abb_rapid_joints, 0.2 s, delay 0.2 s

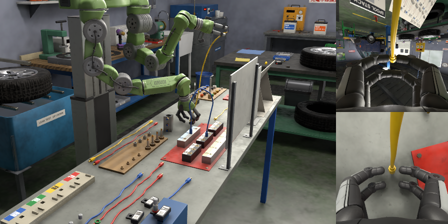R joints -38 -7 48 54 40 -98 80, 438 134 9, 8 28 -96, 97 -22 2, 27, tips 18 -22 131, 18 22 131, -18 22 131, -18 -21 131. L joints -11 -15 78 87 -19 -104 -33, 562 304 496, 71 66 -26, -68 73 0, 9, tips 19 14 130, 18 -12 130, -18 -6 129, -18 5 129. Torso joints 804. Base. Camera 1174 -1549 720, -43 84 -34, 89 46 1
T_ROB_R: MoveAbsJ [-37.9,-6.7,48.4,53.7,39.7,-98.1,80.4], vmax, fine, tool0;
T_ROB_R: g_MoveTo 27.2;
T_ROB_R: Set_thumb [18.2,-21.5,130.7];
T_ROB_R: Set_index [18.4,21.7,130.9];
T_ROB_R: Set_middle [-18.4,21.9,130.8];
T_ROB_R: Set_ring [-18.4,-21.5,130.5];
T_ROB_L: MoveAbsJ [-11.1,-15.3,77.5,87.1,-18.9,-104.0,-32.9], vmax, fine, tool0;
T_ROB_L: g_MoveTo 9.3;
T_ROB_L: Set_thumb [18.6,13.6,129.8];
T_ROB_L: Set_index [18.4,-11.7,130.0];
T_ROB_L: Set_middle [-18.4,-5.7,128.8];
T_ROB_L: Set_ring [-18.4,4.7,129.2];
Set_torso [804.2];
Set_base [0.0,0.0,0.0];

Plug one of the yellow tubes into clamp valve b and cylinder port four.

T_ROB_R: MoveAbsJ [-37.9,-6.8,48.4,53.8,39.7,-98.1,80.4], vmax, fine, tool0;
T_ROB_R: g_MoveTo 16.5;
T_ROB_R: Set_thumb [18.2,-16.5,130.7];
T_ROB_R: Set_index [18.4,15.4,130.9];
T_ROB_R: Set_middle [-18.4,15.7,130.8];
T_ROB_R: Set_ring [-18.4,-15.3,130.6];
T_ROB_L: MoveAbsJ [-11.1,-15.2,77.5,87.1,-18.9,-104.1,-32.9], vmax, fine, tool0;
T_ROB_L: g_MoveTo 0.0;
T_ROB_L: Set_thumb [18.5,5.3,124.7];
T_ROB_L: Set_index [19.4,1.3,123.0];
T_ROB_L: Set_middle [-18.4,5.1,121.7];
T_ROB_L: Set_ring [-18.4,-6.6,121.1];
Set_base [0.1,0.2,0.0];
